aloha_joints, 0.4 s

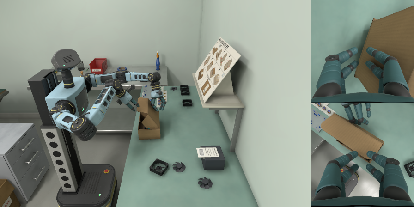R joints 99 48 -72 119 -93 81 -52, 471 -77 1037, 44 33 -83, 59 -81 -1, 19, tips 18 -17 131, 19 18 131, -19 17 131, -19 -17 131. L joints 93 14 -77 53 -84 82 -121, 625 29 954, 13 -38 -92, -94 -34 0, 18, tips 19 17 131, 19 -17 131, -19 -17 131, -19 17 131. Torso joints 589. Base. Camera 644 -1215 1698, -3 87 -49, 100 2 -3
[1.616, 0.245, -1.345, 0.921, -1.464, 1.434, -2.120, 0.16, 0.019, 0.017, 0.131, 0.019, -0.017, 0.131, -0.019, -0.017, 0.131, -0.019, 0.017, 0.131, 1.733, 0.829, -1.261, 2.080, -1.615, 1.416, -0.915, 0.17, 0.018, -0.017, 0.131, 0.019, 0.018, 0.131, -0.019, 0.017, 0.131, -0.019, -0.017, 0.131, 0.589, 0.000, 0.000, 0.000]

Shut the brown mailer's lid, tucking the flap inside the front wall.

[1.588, 0.309, -1.351, 1.031, -1.479, 1.400, -2.068, 0.16, 0.019, 0.017, 0.131, 0.019, -0.017, 0.131, -0.019, -0.017, 0.131, -0.019, 0.018, 0.130, 1.770, 0.479, -1.361, 1.930, -1.658, 1.527, -0.641, 0.17, 0.018, -0.017, 0.131, 0.019, 0.018, 0.130, -0.019, 0.017, 0.131, -0.019, -0.017, 0.131, 0.589, 0.000, 0.000, 0.000]
